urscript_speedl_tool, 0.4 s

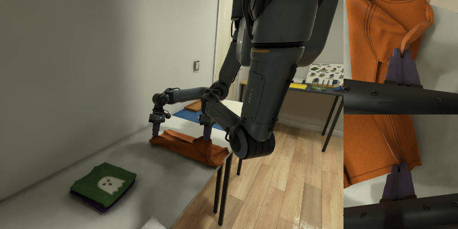R -111 504 880, -16 96 -23, -56 -28 -78, 2. L 165 445 728, -8 99 -12, -58 -15 -80, 4. Base. Camera 1393, -1 40 92, 100 3 0

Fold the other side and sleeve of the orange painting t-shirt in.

speedl(in_tool([0.001, -0.008, 0.002, -0.02, 0.00, 0.00]), a=5) # right
rq_move(255) # right
speedl(in_tool([0.000, -0.016, 0.013, 0.02, 0.00, 0.00]), a=5) # left
rq_move(255) # left
set_base([0.000, 0.000, 0.000])
